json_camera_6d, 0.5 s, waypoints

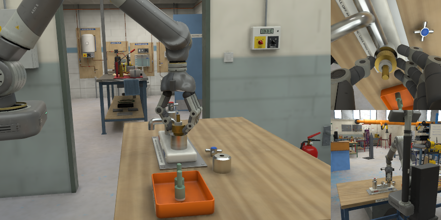R 44 48 961, 3 98 19, 95 4 -32, 39, tips 0 -33 176, 30 31 178, 0 30 179, -30 31 178. Camera 349, -3 -98 -19
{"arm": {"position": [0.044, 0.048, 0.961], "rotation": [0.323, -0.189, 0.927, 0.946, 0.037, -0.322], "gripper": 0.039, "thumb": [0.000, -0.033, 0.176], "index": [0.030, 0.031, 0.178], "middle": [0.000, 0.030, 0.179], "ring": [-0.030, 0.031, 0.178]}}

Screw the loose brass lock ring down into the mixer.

{"arm": {"position": [0.044, 0.049, 0.961], "rotation": [0.988, -0.056, 0.143, 0.151, 0.183, -0.972], "gripper": 0.023, "thumb": [0.000, -0.023, 0.173], "index": [0.030, 0.030, 0.178], "middle": [0.000, 0.010, 0.174], "ring": [-0.030, 0.031, 0.178]}}
